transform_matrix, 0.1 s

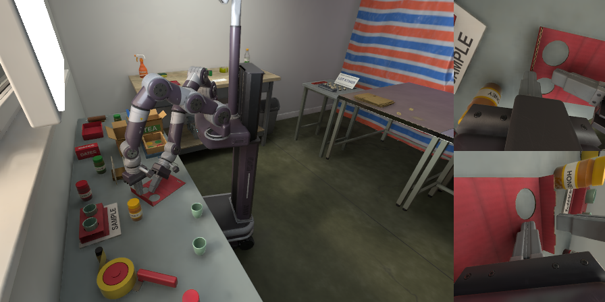R 400 308 17, 51 58 -63, 42 47 77, 0. L 446 348 50, 0 0 -100, -74 -67 0, 0. Base. Camera 237 1204 775, -18 -83 -53, -98 21 2
right matrix: -0.748 0.424 0.511 0.400 0.664 0.470 0.582 0.308 0.007 0.775 -0.632 0.017; gripper: 0.000
left matrix: 0.671 -0.741 0.003 0.446 -0.741 -0.671 0.004 0.348 -0.001 -0.005 -1.000 0.050; gripper: 0.000
base: 0.000 0.000 0.000

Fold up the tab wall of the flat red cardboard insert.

right matrix: -0.754 0.426 0.501 0.389 0.657 0.488 0.574 0.297 0.000 0.762 -0.648 0.023; gripper: 0.005
left matrix: 0.671 -0.742 0.001 0.461 -0.742 -0.671 0.003 0.361 -0.002 -0.003 -1.000 0.055
base: 0.000 0.000 -0.001
